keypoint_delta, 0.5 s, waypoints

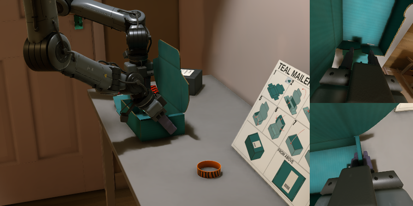R 26 672 1534, 58 80 14, 34 -7 -94, 15. L -75 630 1741, 0 100 0, -94 0 -33, 45. Base. Camera 706, -1 36 93, 100 4 0

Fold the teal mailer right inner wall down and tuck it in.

R498507499503499495499499503 L497508499495500499503500502 B500500500
